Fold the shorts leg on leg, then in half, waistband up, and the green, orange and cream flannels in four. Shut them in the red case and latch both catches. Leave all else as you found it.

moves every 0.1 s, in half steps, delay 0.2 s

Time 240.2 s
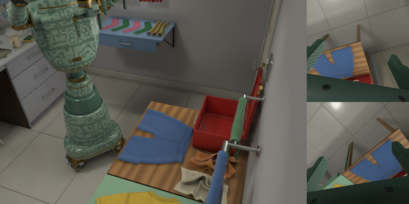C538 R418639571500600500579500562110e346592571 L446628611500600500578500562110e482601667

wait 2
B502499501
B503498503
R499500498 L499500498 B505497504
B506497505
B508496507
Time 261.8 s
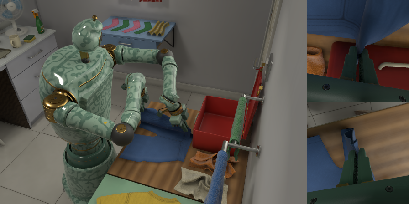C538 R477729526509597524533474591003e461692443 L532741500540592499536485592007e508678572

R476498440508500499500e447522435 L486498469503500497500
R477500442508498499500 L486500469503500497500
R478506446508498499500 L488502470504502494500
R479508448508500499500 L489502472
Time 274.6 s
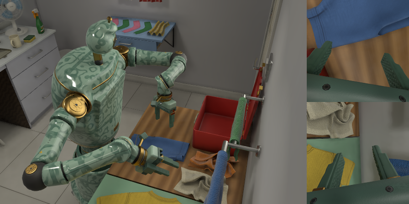C538 R511709413583555503556417496049e396687394 L504727498497599485432509573085e526685576

R512488485500498468500 L477548468498476507500
R513486487500498468497 L477548470498476507500
R511486488498498469500 L478546471498476507500
R510488492497498472500 L482542477497478505500
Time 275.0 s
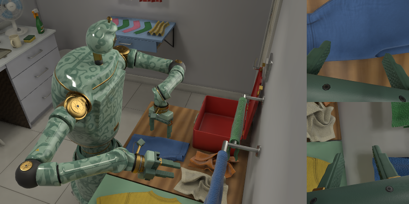C538 R514706410594534504535406498048e391685395 L499738490495599484419506559089e524694569

R509492501499496477500e499534503 L486530482497482503500
R506494498501498483500e497548505 L492520488499486504503
R503496491499500485500 L493516492499490504500
R503494495499500485500 L493514492499490503500
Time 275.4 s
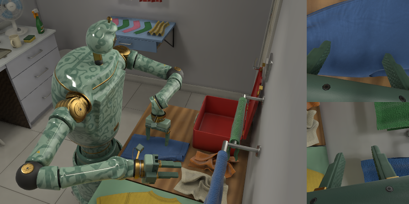C538 R516704409598517507517401499046e390688395 L495746485494598482411503545089e522702564

R502494499499500484500 L494512494499488503500
R501498497499500485500 L494510496501490502500
L497504499501494502500
hold
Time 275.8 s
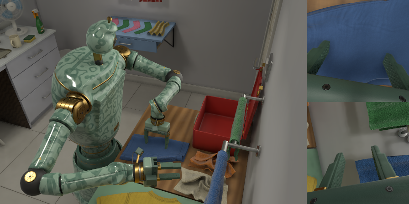C538 R516704408600505507505400500046e390699397 L494750484493598481407500537092e520705563

hold
hold
L500504500
L500508500
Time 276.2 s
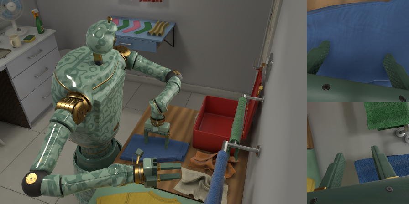C538 R517704407600503507503400500046e390702398 L494750484492598481407500536092e520706563

L498514501
L498518501
L498518501e492518503
L500518500
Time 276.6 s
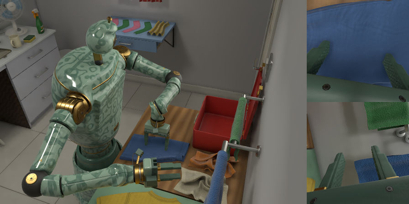C538 R517704407600503507503400500046e390702398 L494752483492598481407500536092e519707563

L498514501
L501510502
L501506502
hold
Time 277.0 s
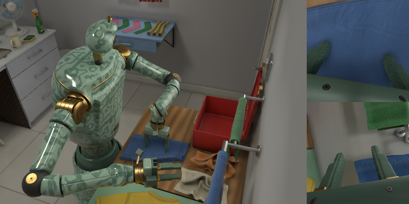C538 R517704407600503507503400500046e390702398 L494756483492598481407500536092e518710563

hold
L500504500500500500494
hold
hold
L499504503
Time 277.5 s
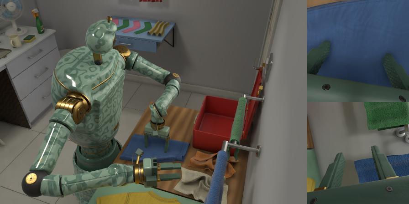C538 R516704407600503507503400500046e390702398 L494756483493598480407500536086e518710564

L499504503500500500495
hold
L500504500500500500497
L500504500500500500494
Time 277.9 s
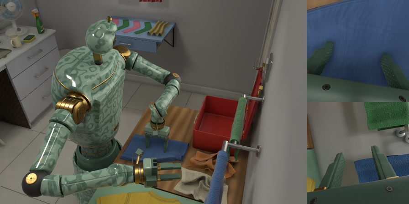C538 R517704407600503507503400500046e390702398 L494756483493598480407500536082e518710564

hold
L499504503500500500497
hold
L500504500502500499496
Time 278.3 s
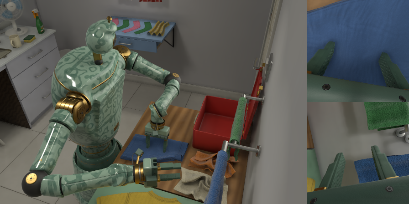C538 R517704407600503507503400500046e390702398 L494756483493598480407500536074e518710564

hold
hold
hold
L501504502500500500494
hold
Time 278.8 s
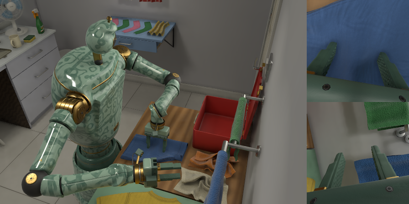C538 R516704407600503507503400500046e390702398 L494756483493598481407500536071e518710563

hold
hold
L498504501500500500494
hold
hold
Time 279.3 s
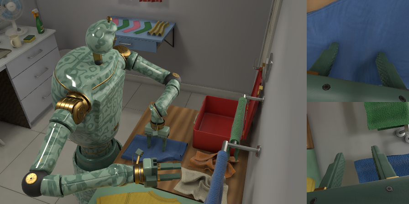C538 R516704407600503507503400500046e390702398 L494756483493598481407500536065e518710564

hold
L500504500501500502494
hold
hold
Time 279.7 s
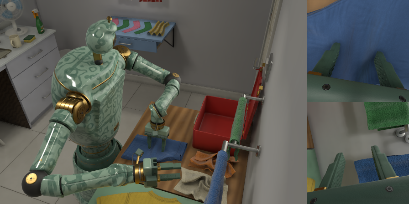C538 R517704407600503507503400500046e390702398 L494756483493598481407500536054e518710563

hold
L498504501500500500494
hold
hold
hold
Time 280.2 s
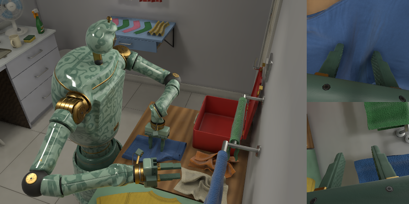C538 R517704407600503507503400500046e390702398 L494756483492598481407500536049e518710563

hold
hold
L501504502500500500494
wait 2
L498504501
L498504501500500500494
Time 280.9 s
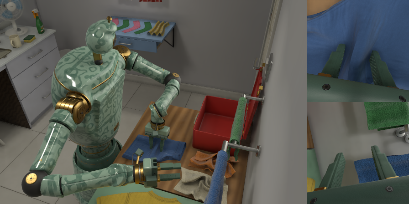C538 R516704407600503507503400500046e390702398 L494756483493598481407500536043e518710564

hold
L500504500500500500497
hold
L501504502500500500496
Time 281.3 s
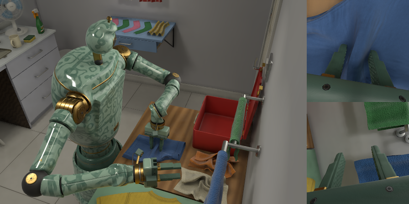C538 R517704407600503507503400500046e390702398 L494756483493598481407500536035e518710564

hold
L498504501
hold
L501504502501500502494
hold
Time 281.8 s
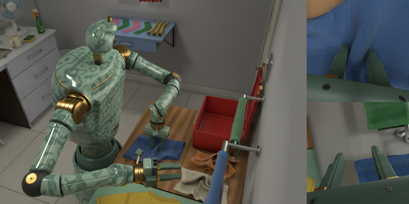C538 R516704407600503507503400500046e390702398 L494756483493598480407500536032e518710564

L500504500500500500497
hold
L498504501500500500496
hold
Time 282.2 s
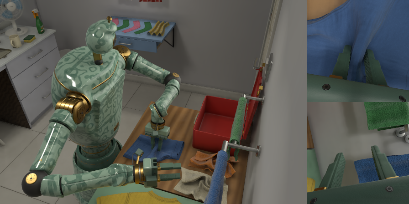C538 R517704407600503507503400500046e390702398 L494756483492598480407500536024e518710564

hold
hold
L501504502500500500493
hold
hold
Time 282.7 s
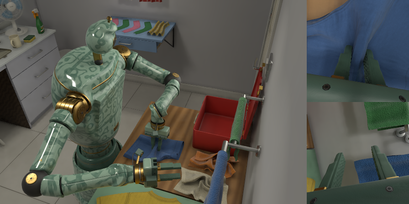C538 R517704407600503507503400500046e390702398 L494756483492598480407500536015e518710564

hold
L500504500500500500494
hold
hold
hold
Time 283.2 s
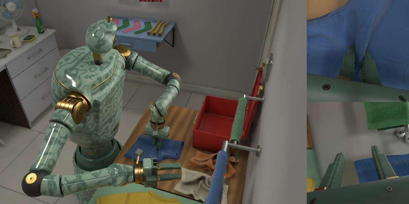C538 R516704407600503507503400500046e390702398 L494756483492598480407500536012e518710564

L501504502502500499496
hold
L500504500500500500495
L500504500500498500495
L502504499500498500495
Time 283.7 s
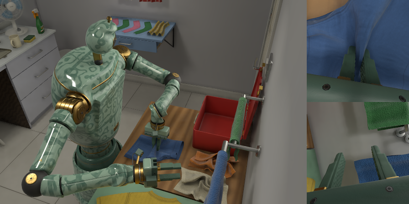C538 R516704407600503507503400500046e390702398 L494756484492598481407500537009e518710564

hold
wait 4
L503500501
L503494501
L500484500
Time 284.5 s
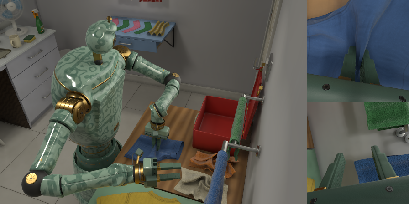C538 R516704407600503507503400500046e390702398 L494756484492598481407499536009e518710563

L500474500
L501466502
L499462503
L500458500
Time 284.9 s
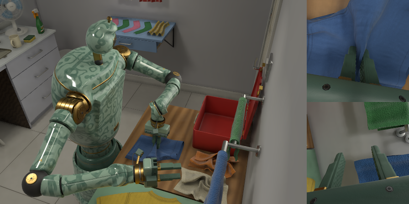C538 R517704407600503507503400500046e390702398 L494752484492598481407500536009e519708563

L500456500
L501456502
L501458502
L501456502500496500500
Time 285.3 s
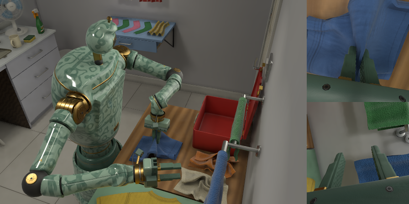C538 R517704407600503507503400500046e390702398 L494743484492598481407500536009e521702563

L501456502500494500500e503482497
L501452504500492500500
L504450505500490500500
L504450505500490500500
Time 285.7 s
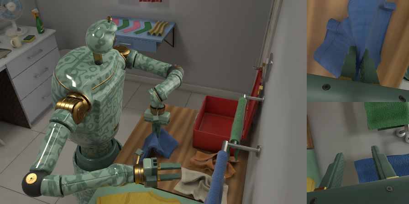C538 R517704407600503507503400500046e390702398 L494733484493598480406500533009e522697562

L504452507500490500500
L506456506500492500500
L507460508500490500500
L510466511500482500500
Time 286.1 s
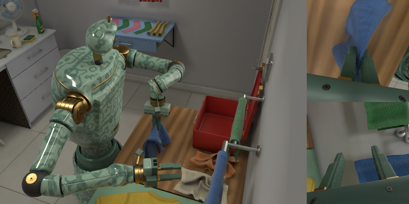C538 R517704407600503507503400500046e390702398 L496722486494598480403500526009e523691562

L513470515500472500500
L517472520500468500500
L523472524499468498500
L526474529502468499500e508490523
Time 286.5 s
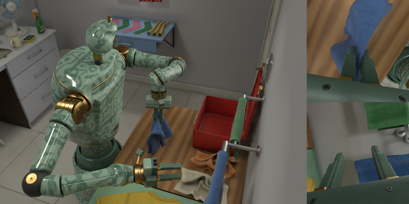C538 R517704407600503507503400500046e390702398 L498715488498598479400499509009e524686564

L530474532502470499500
L532474534500470500500
L530476534500470500500
L530480532502472499500
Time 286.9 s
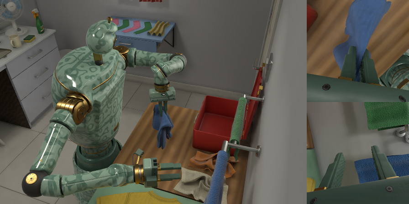C538 R517704407600504507504400500046e390702398 L504709495503598479401500485008e525683569

L529482530502474499500
L526484527500476500500
L520488523500478500500
L514492516500480500500
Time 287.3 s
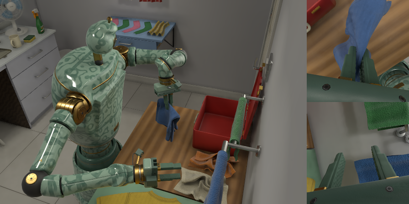C538 R517704407600504507504400500046e390702398 L511705502507598481406500465008e527680576

L508494510499484498500
L504496505
L501498502502498499500
L500498500
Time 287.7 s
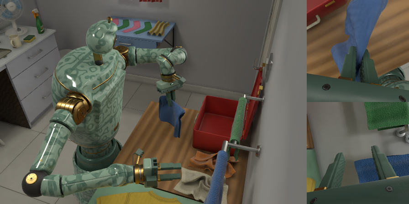C538 R517704407600504507504400500046e390702398 L514704505510598481412500452008e527679579

hold
hold
hold
hold
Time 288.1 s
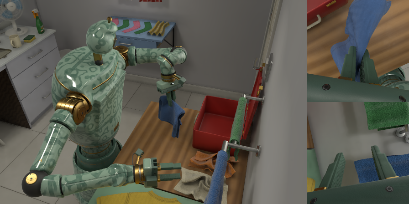C538 R517704407600503507503400500046e390702398 L514704505510598482412500452008e527678579

hold
hold
hold
hold
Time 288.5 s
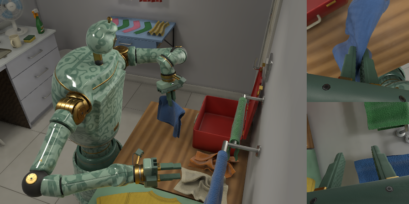C538 R517704407600503507503400500046e390702398 L514704505510598482412500452008e527678579

hold
hold
hold
hold
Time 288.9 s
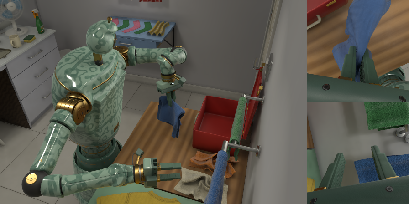C538 R517704407600504507504400500046e390702398 L514704505510598482412500452008e527678579

hold
hold
hold
hold
